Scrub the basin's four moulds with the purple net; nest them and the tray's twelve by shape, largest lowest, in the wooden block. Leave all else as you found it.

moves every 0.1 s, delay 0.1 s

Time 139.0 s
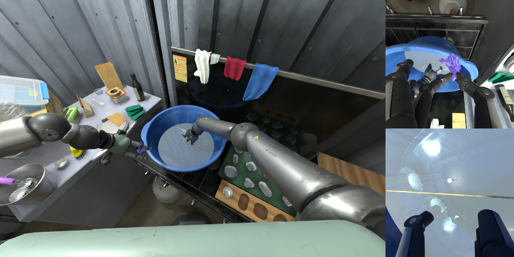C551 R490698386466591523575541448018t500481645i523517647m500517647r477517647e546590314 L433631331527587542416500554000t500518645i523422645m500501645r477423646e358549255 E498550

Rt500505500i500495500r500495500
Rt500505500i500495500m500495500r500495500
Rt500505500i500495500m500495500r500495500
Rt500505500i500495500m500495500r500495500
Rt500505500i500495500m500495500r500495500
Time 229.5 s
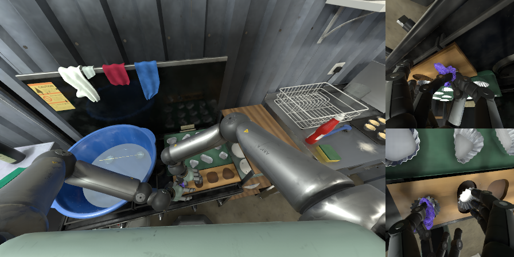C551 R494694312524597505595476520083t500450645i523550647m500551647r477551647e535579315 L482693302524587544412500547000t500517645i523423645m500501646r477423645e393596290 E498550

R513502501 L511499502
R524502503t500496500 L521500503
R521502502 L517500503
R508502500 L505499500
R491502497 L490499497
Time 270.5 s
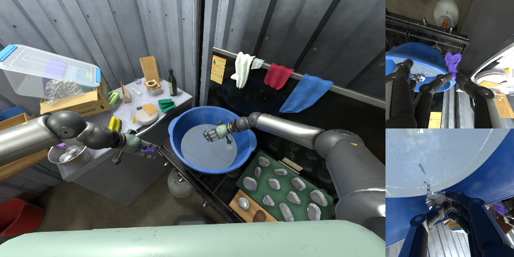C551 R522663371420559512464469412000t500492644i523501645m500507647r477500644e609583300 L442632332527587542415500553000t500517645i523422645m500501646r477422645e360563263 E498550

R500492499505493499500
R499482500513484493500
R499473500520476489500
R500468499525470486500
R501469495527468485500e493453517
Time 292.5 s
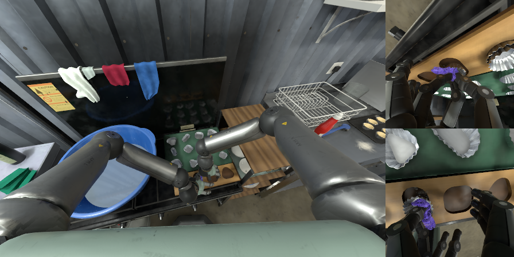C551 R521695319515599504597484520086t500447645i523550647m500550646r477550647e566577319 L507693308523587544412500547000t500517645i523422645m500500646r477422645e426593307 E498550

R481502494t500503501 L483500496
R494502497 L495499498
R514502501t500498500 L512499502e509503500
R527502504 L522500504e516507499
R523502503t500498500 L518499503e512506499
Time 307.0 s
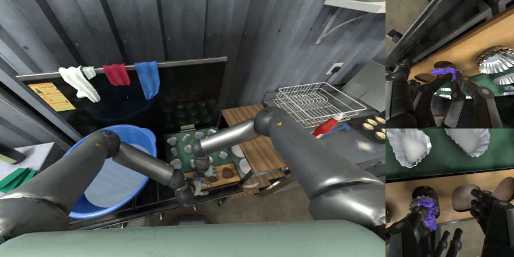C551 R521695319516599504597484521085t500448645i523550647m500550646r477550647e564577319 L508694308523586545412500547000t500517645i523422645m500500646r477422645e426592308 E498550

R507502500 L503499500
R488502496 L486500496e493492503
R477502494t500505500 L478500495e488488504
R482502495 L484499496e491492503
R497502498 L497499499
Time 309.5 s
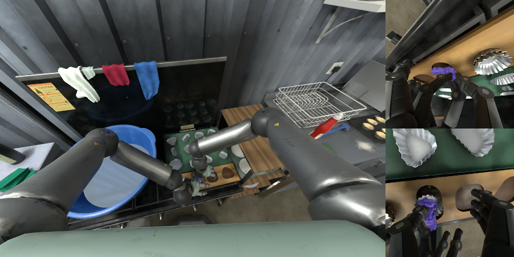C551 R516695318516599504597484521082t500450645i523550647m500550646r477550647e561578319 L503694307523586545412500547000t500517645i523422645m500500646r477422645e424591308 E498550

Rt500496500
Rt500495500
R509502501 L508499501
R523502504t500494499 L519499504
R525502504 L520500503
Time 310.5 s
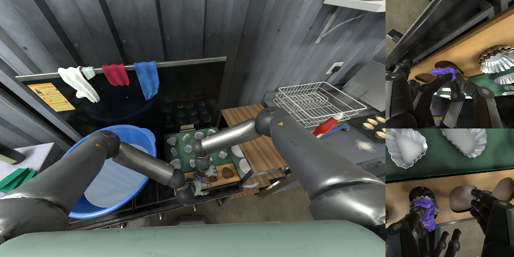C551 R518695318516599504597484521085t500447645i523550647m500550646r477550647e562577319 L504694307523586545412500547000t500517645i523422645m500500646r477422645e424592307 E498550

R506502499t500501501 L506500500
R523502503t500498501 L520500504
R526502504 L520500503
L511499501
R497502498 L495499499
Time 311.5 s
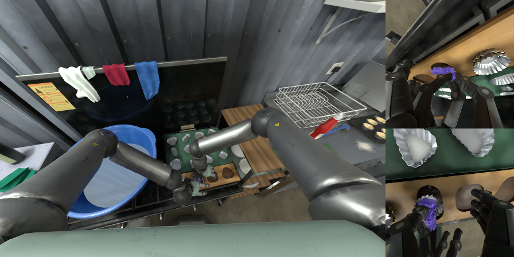C551 R518695318516599504596484521082t500450645i523550647m500550646r477550647e563578319 L505694308523586545412500547000t500517645i523422645m500500646r477422645e425592308 E498550

R526502504t500498500 L521499503
R515502502t500499500 L511500501
R497502498 L495500499
R480502495t500505501 L480499496
R478501494 L479499495
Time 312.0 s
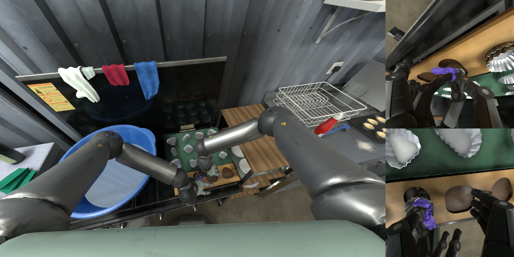C551 R519695319516599504597484520084t500448645i523550647m500550646r477550647e564577319 L506694308523587545412500547000t500517645i523422645m500500646r477422645e425592308 E498550

R488501496t500501501
R506502500 L506500501
R524502503 L520500504
R526502504t500498500 L521499503
R515502502 L511499501
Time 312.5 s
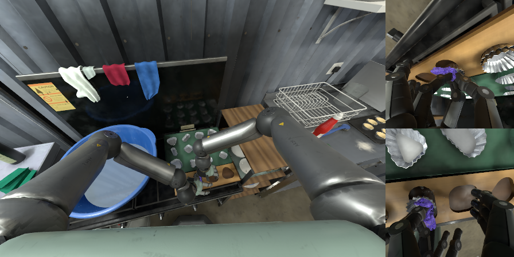C551 R522695319516599504597484521085t500447645i523550647m500550646r477550647e566577319 L509694308523586544412500547000t500517645i523422645m500500646r477422645e426593307 E498550

R497502498 L494500499e498495502
R481502494 L480500496e489489504
R478502494t500504500 L480499495e488490503
Rt500501500 L490499497
R506502500 L506499500
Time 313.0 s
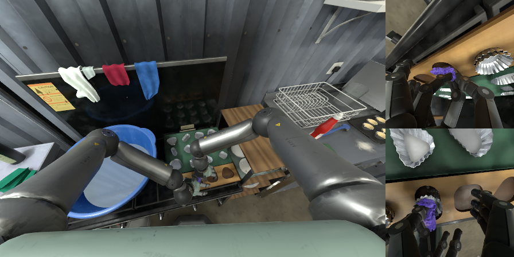C551 R517695318516599504596484521082t500451645i523550647m500550646r477550647e562578319 L504694307523586545412500547000t500517645i523422645m500500646r477422645e424591308 E498550

R524502503t500497501 L520500503
R526502504 L521500503
hold
R497502498 L494499499
R481502494t500505501 L480499496
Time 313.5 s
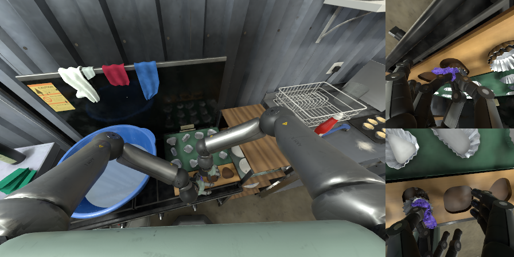C551 R523695319515599504597485520089t500444645i523550647m500550646r477550647e567576319 L509694308523587544412500547000t500517645i523422645m500500646r477422645e427594307 E498550

R478502494 L480499496e489489503
R488502496t500501500 L490499497
R507502500t500499500 L506500500
R524502503t500497500 L520500503
R525502504 L521499503
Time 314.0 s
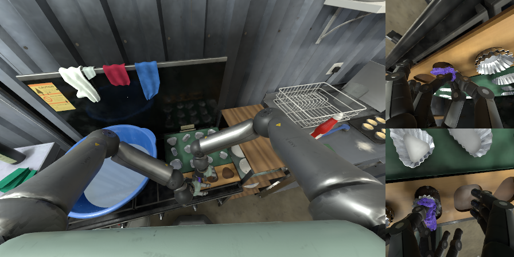C551 R519695318516599504597484521084t500449645i523550647m500550646r477550647e564578319 L506694308523586545412500547000t500517645i523422645m500500646r477422645e425592308 E498550

R515502501
R497502498 L494500499
R480502495e475504501 L480500496e489490504
R478502494t500504500 L480499496e489489504
R488502495t500501500 L489499497
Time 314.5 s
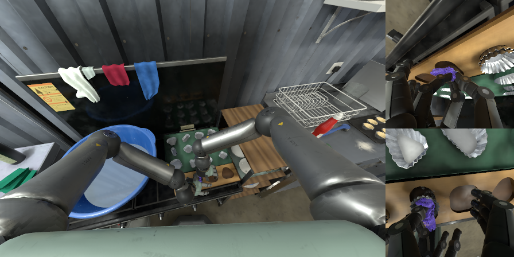C551 R517695318516599504597484521083t500450645i523550647m500550646r477550647e562577319 L504694307523586545412500547000t500517645i523422645m500500646r477422645e424591308 E498550

R506502499 L505499500
R523502503t500497500 L520499503
R526502504 L521499504
L511500501
R497502498t500502501 L495500498
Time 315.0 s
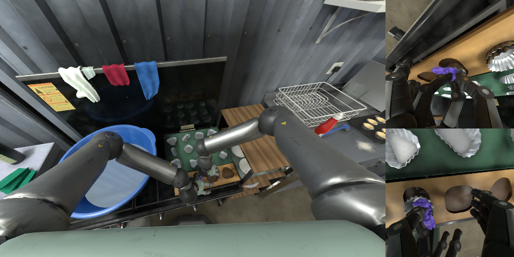C551 R523695319515599504597484520088t500444644i523550647m500550646r477550647e567576319 L509694309523587544412500547000t500517645i523422645m500500646r477422645e427594307 E498550

R481502495 L480500495
R478501494t500504501 L479499496e488489503
R487501495t500501501 Le495493503
R506502500 L506499500
R523502503t500498500 L520500503
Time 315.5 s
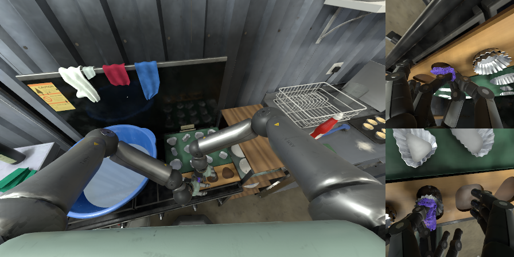C551 R517695318516599504596484521082t500451645i523550647m500550646r477550647e562577319 L504693307523586545412500547000t500517645i523422645m500500646r477422645e424591308 E498550

R526502503t500498500 L520500503
R515502501t500499500 L511500501
hold
Rt500505501
Rt500506501
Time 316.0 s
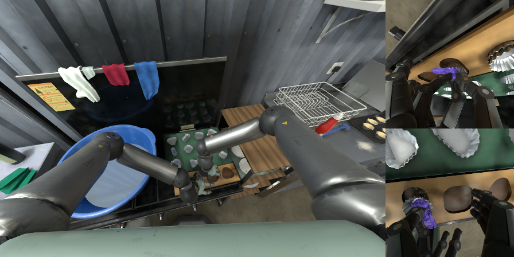C551 R523695319515599504597484520090t500443645i523550647m500550646r477550647e568576319 L510694308523587545412500547000t500517645i523422645m500500646r477422645e428594307 E498550

Rt500507501
Rt500507501
R494502498t500508501 L493499498
R481502495 L481499496e488489503
R479502494t500507501 L480499495e488489503
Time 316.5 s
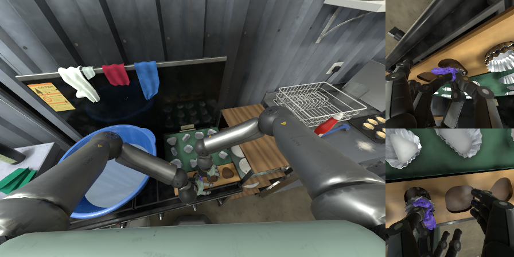C551 R521695319515599504597484520084t500449645i523550647m500550646r477550647e566576319 L507693308523587545412500547000t500517645i523422645m500500646r477422645e426594307 E498550

R488502496 L490499497e495494502
R506502500t500499500 L505500500e504502500
R523502503t500497500 L519500504e512508498
R525502504t500496500 L520499503e513508498
R515502502 L511499501
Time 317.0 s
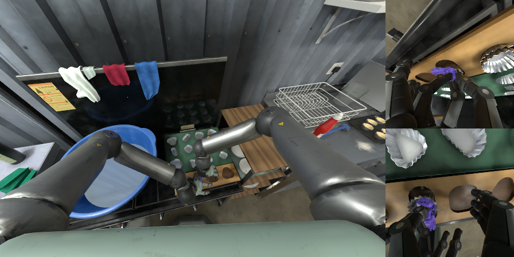C551 R522695319516599504597484521083t500450645i523550647m500550646r477550647e565577319 L509694308523586545412500547000t500517645i523422645m500500646r477422645e426593308 E498550

R498502498t500501500 L495499499
R481502494 L481500496
R478502494 L479500495
R488501496
R506501500 L506499500
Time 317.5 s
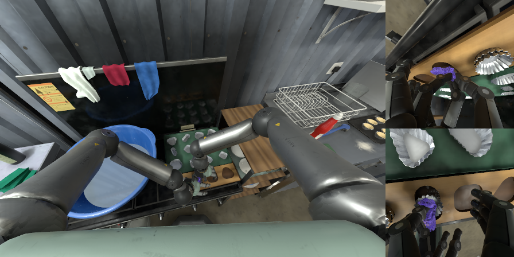C551 R517695318516599504596484521082t500451645i523550647m500550646r477550647e563577319 L504694307523586545412500547000t500517645i523422645m500500646r477422645e424591308 E498550

R523502503 L520499503
R525502503t500498500 L520499503
R515502501 L511500501
R497502498t500502501 L495500499
R480502495 L480499496e489489504
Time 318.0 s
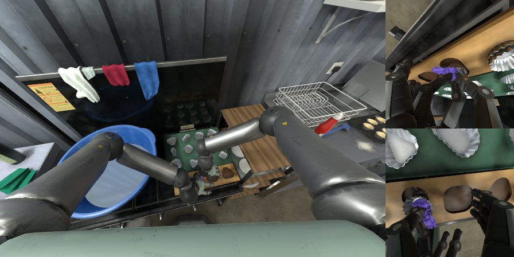C551 R523696319515599504597484520089t500444644i523550647m500550646r477550647e567576319 L509694308523587544412500547000t500517645i523422645m500500646r477422645e427594307 E498550

R478501494t500504501 L479499496
R488502496t500501501 L490499497
R506502500 L506500500
R524502503t500498500 L520500504
R526502504t500497500 L520499503
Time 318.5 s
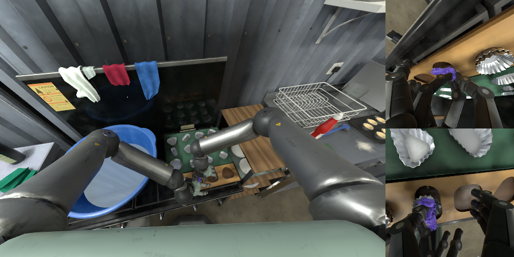C551 R519695318516599504596484521083t500449645i523550647m500550646r477550647e563577319 L506694308523586545412500547000t500517645i523422645m500500646r477422645e425592308 E498550

L510499501
R497502498 L495500499
R480502494t500505501 L481500495
R478502494 L479499495
R487502496t500501500
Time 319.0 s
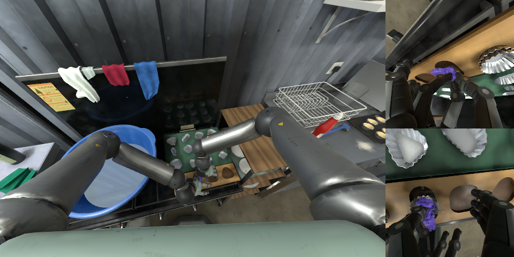C551 R518695318516599504597484521083t500449645i523550647m500550646r477550647e564577319 L505694307523587544412500547000t500517645i523422645m500500646r477422645e425593307 E498550

R507502500t500499500 L506500500e506500501
R524502503 L521500503e515506500
R526502504t500498500 L521499504e514507499
hold
R496502498 L494499498
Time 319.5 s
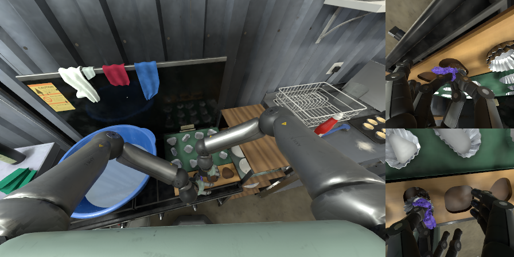C551 R523695319515599504597485520089t500444645i523550647m500550646r477550647e567576319 L509694309523587544412500547000t500517645i523422645m500500646r477422645e427594307 E498550

R480502494t500505500 L480500495
R478502494t500504500 L480500495
R488502496t500501500 L490499498
R506501500t500499501 L505499501
R524502503t500497501 L520499503
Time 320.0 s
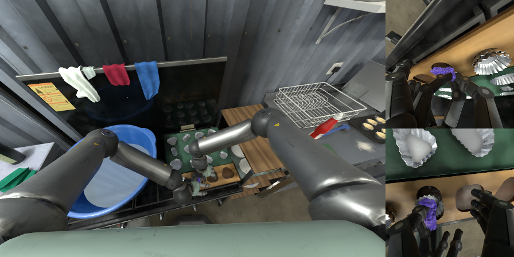C551 R517696318516599504596484521082t500451644i523550647m500550646r477550647e562578319 L504694307523586545412500547000t500517645i523422645m500500646r477422645e424591308 E498550

R525502503 L521500503
R515502501t500499501 L511500501
R497502498t500502501 L494499498
R481502495t500504501 L480499496e489489504
R478502494t500504500 L480500496
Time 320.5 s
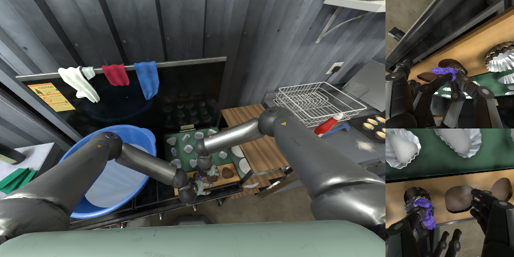C551 R521695319515599504597484520086t500447645i523550647m500550646r477550647e566577319 L507694308523587545412500547000t500517645i523422645m500500646r477422645e426594307 E498550

R487502495t500501500 L490499497
R506502499 L505499500
R524502503t500497500 L519500504
R526502504 L521500503
R515502502t500499500 L511499501
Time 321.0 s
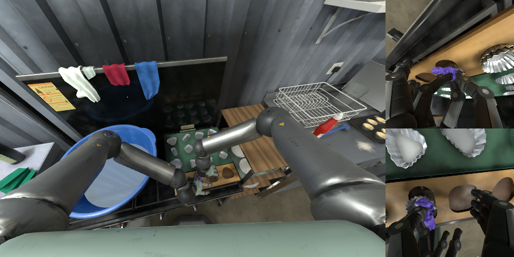C551 R522695319516599504597484520086t500447645i523550647m500550646r477550647e566577319 L509694308523586545412500547000t500517645i523422645m500500646r477422645e426593307 E498550

R497502498 L495499499
R480502495t500504501 L480500496
R477502494t500504501 L479500495
hold
R507502499e499498501 L506499500e506500501
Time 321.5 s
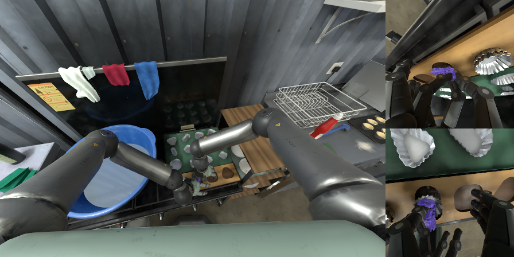C551 R517695318516599504597484521083t500450645i523550647m500550646r477550647e563578319 L504694307523586545412500547000t500517645i523422645m500500646r477422645e424592307 E498550

R524502503 L520499503e515506500
R526502504t500498500 L521499504
R515502502 L511500501
R499502499 L497499499
R487502496t500505501 L486499497
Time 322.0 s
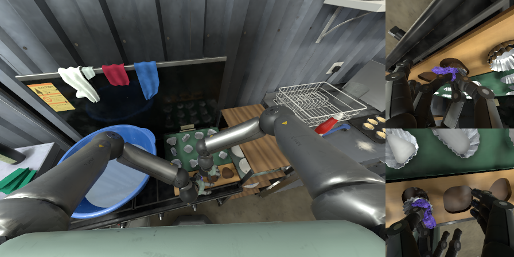C551 R523695319515599504597484520089t500444645i523550647m500550646r477550647e567576319 L509694308523587544412500547000t500517645i523422645m500500646r477422645e427594307 E498550

R487502495t500505501 L487500497
R496502497 L496500499
R503502499 L502499500
Rt500498500 L503499499
R503502499
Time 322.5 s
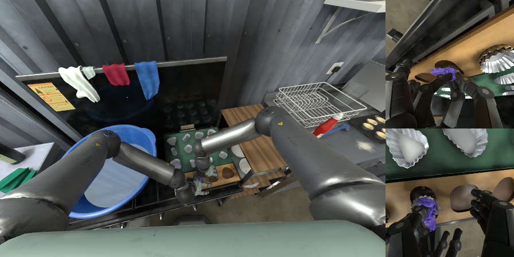C551 R520695319515599504597484521083t500449645i523550647m500550646r477550647e564577319 L506694308523586544412500547000t500517645i523422645m500500646r477422645e425593307 E498550

Rt500499500
hold
Rt500499500 L500494499
L499486498
L498480497
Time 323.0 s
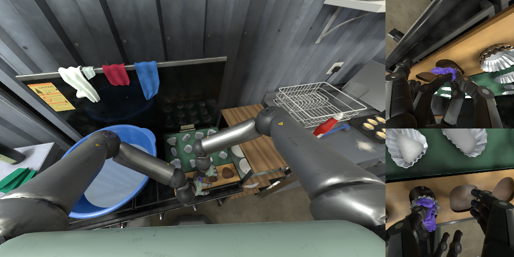C551 R520695318515599504597484521085t500448645i523550647m500550646r477550647e564576319 L506691308523587544412500547000t500517645i523422645m500500646r477422645e424592307 E498550

L498477496t500484493m500522487e491497499
L499474496t500481491m500526483e492498499
L499474496t500478490m500529479e493501498
L498476497t500476488m500533475e494503497
L498478497t500473486m500536471e496503497
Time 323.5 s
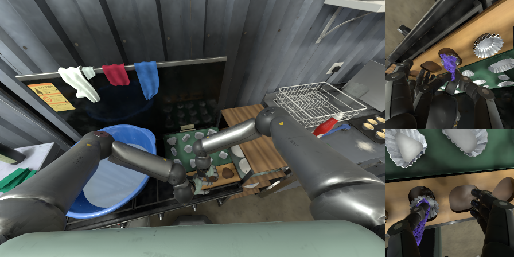C551 R520696318515599503597484521086t500446645i523550647m500550646r477550647e565577319 L505679306524587544412500547000t500517645i523422645m500500646r477422645e420593306 E498550

Rt500502501 L498484497t500471484m500539467
L499492498
Rt500501500 Lt500474486i500501500m500536472
Lt500480490i500503501m500529480r500503501
Lt500486494i500504501m500521487
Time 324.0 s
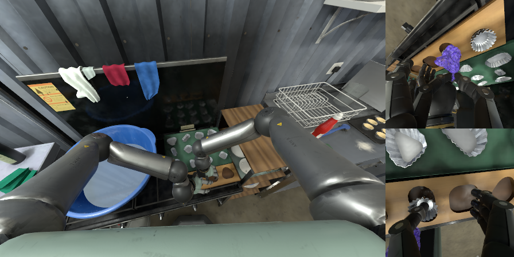C551 R520696318516599504596483521085t500448645i523550647m500550646r477550647e564577319 L505675306523586545412500547000t500516645i523424645m500500646r477423646e420594305 E498550

Li500501501m500520489
Li500499500r500499500
L500499499m500520488
L500495499i500499499
Rt500501500 L500491499i500499499r500499499
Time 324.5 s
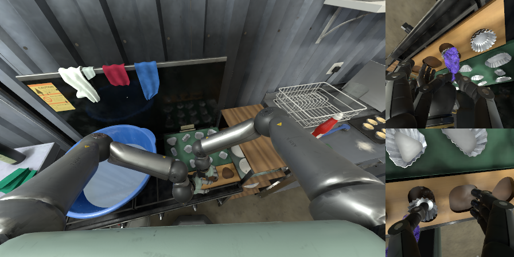C551 R520696318517599504596483521085t500447645i523550647m500550646r477550647e564577319 L505675306523586545412500547000t500517645i523424646m500500646r477423646e420594305 E498550

L501489499
L501489498i500499500
L501493498
hold
hold
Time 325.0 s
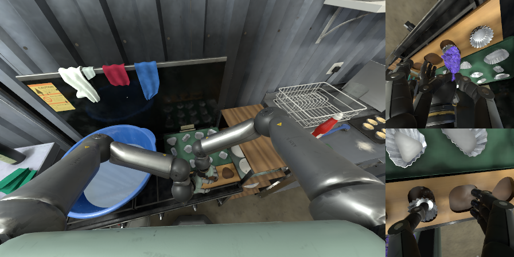C551 R520696318517599504596483521085t500448645i523550647m500550646r477550647e564577319 L505671305523587544412500547000t500517645i523423645m500500646r477423645e421595305 E498550

hold
hold
L500495499
L500490499
L501488499e505493507
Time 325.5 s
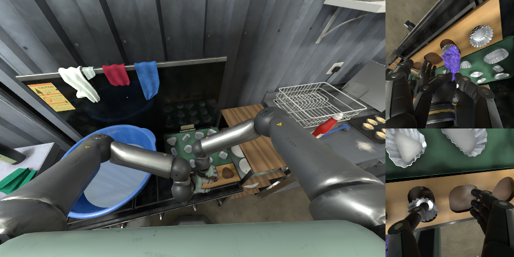C551 R520696318517599504596483521085t500448645i523550647m500550646r477550647e564577319 L505669306523587545412500547000t500517645i523423645m500500646r477423645e421595305 E498550

L501489499e508489509
L500493499e504492506
Le500497502
Rt500501501
hold
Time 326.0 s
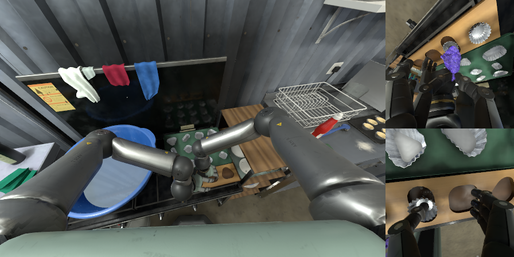C551 R520696318517599504596483521085t500448645i523550647m500550646r477550647e564577319 L505667306523587545412500547000t500517645i523423645m500500646r477423645e424592307 E498550

hold
hold
hold
hold
hold
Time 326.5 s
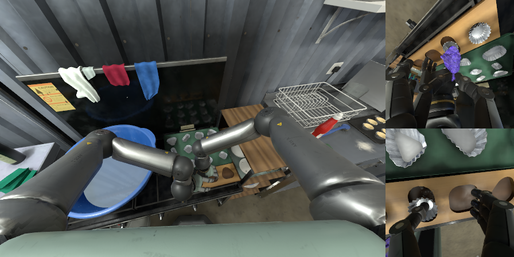C551 R520696318516599504596483521084t500448645i523550647m500550646r477550647e564577319 L505667306523587545412499547000t500517645i523423645m500500646r477423645e424592307 E498550

R501496499 L501496498e502495504
R501493500 L501494498e504491507
R500490500t500500499 L501493499e505488508
R500490499t500499499 L500493499e504488508
R500490499 L500493499500500500500e505487507
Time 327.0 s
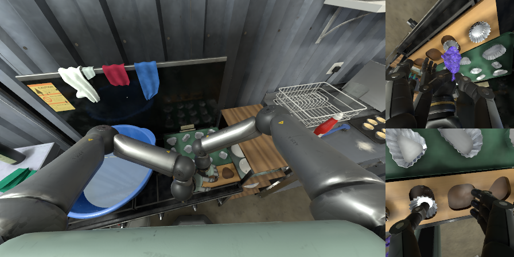C551 R520693318517599504596483521084t500449645i523550647m500550646r477550647e564575320 L505665305523586545412500547000t500517645i523423645m500500646r477423645e426589309 E498550

R500490499 L500494498e504488506
R499490499 L500495499e502492504
R500491499
R500494499
hold
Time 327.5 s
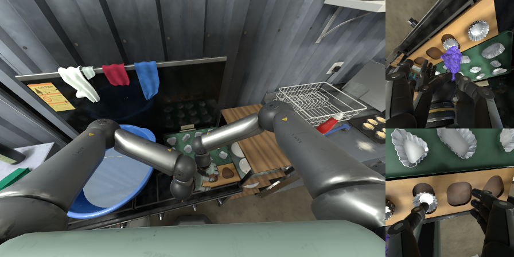C551 R520688318517598504596483521085t500448645i523550647m500550646r477550647e565572320 L505662305523587544412500547000t500517645i523423645m500500646r477423645e428584312 E498550

hold
hold
hold
hold
R500489499 L500499498e500495502
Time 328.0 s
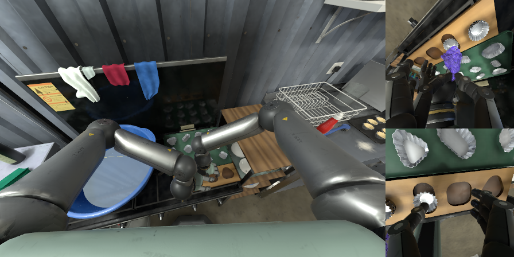C551 R520688318517598504596483521085t500448645i523550647m500550646r477550647e565572320 L505662305523587544412500547000t500517645i523423645m500500646r477423645e428584312 E498550

R500479499 L499498497e501491504
R500473500 L498498497e501490504
R500472499 L498498497e501490504
R500471499 L498498498e501489504
R500471499 L498497498e501490504
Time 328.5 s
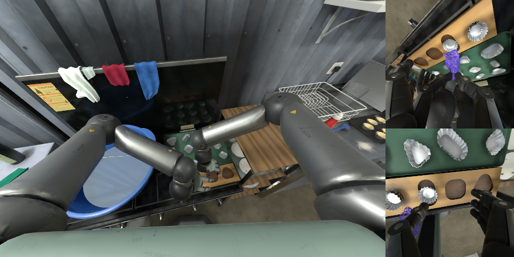C551 R520676318517598504596483521085t500448645i523550647m500550646r477550647e567565322 L504662305523587544412500547000t500517645i523423645m500500646r477423645e430580313 E498550

R500471499 L498498497e500494503
R500471499e500474502 L498498497
R500473499e499469501 L498498497
R501479499e499479500 L497498497
R503495501e502494500 L491499497
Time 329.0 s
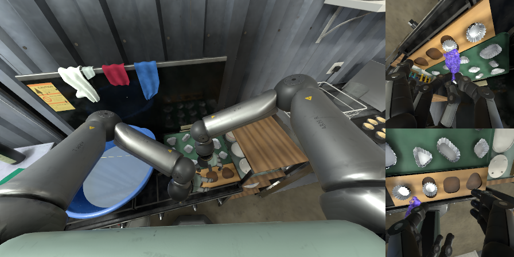C551 R521661318517598504596483521085t500448645i523550647m500550646r477550647e569551322 L503662304523587544412500547000t500517645i523423645m500500646r477423645e430577314 E498550

R506512503 L484501498
R509523504 L475502499
R510526505 L470503498
R510526505e509524497 L473503497
R510525504e508523497 L480501497
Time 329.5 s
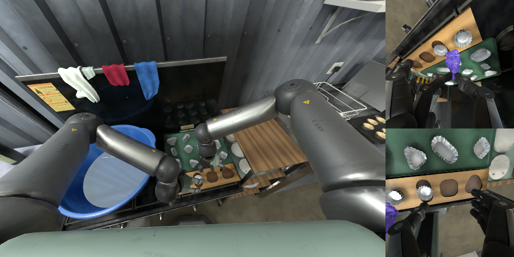C551 R525672321517598504596482521085t500448645i523550647m500550646r477550647e572559322 L490664303523587544412500547000t500517645i523423645m500500646r477423645e413577310 E498550

R510524503e505516498 L489500498
R509520503
R506511502
hold
hold
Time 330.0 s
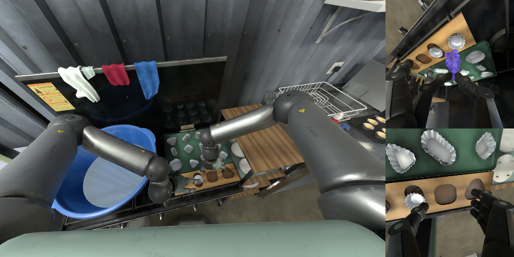C551 R529680323517598504596483521085t500448645i523550647m500550646r477550647e573563321 L487663303523587544412500547000t500517645i523423645m500500646r477423645e408576309 E498550

hold
hold
hold
hold
hold
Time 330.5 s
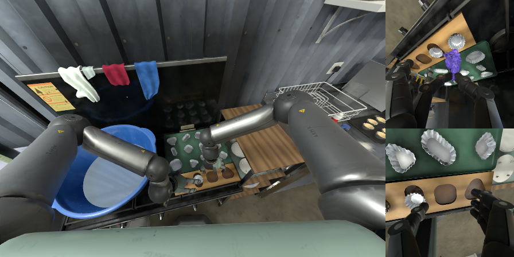C551 R529680323517598504596483521085t500448645i523550647m500550646r477550647e573563321 L487663303523587544412500547000t500517645i523423645m500500646r477423645e409576309 E498550

hold
hold
L492495503
L483490509
L474483517
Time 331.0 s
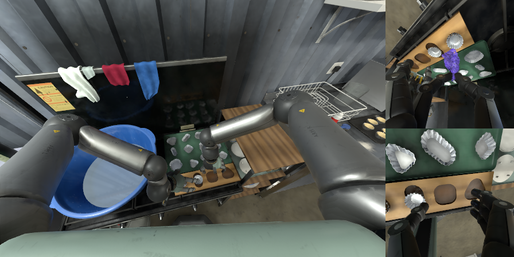C551 R528680323517598504596483521085t500448645i523550647m500550646r477550647e573563321 L485662305523587545412500547000t500517645i523423645m500500646r477422645e406575308 E498550

R498500498t500502500i500499499m500498500r500500499 L469477524
R491502496499500502500t500506500i500496499m500495500r500496499 L473470529e460464479
R484506494499500504500t500505500i500496500m500495500 L480465532e473462485
R480509492499500505500t500504500i500495500m500495500r500495500 L488461534
R477510490499500506500i500495500m500495500r500494500 L491461534
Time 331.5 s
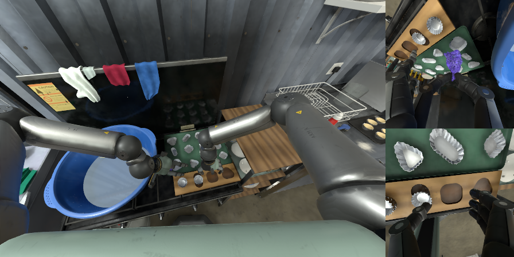C551 R523683321513599502597487521076t500452645i523546647m500546646r477546646e572566321 L472646322524586545412500547000t500517645i523423645m500500646r477422645e384555298 E498550

R475509490499500507500t500502500i500496500 L481465528
R475510490499500507500t500503500 L467471521500501500500
R476511491499500506500t500503500 L455481512500503500500
R480514492499500505500t500501500i500498500m500498500r500499500 L450490504500504500500
R487518494t500505500i500496500m500496500r500497500 L447495499500504500500
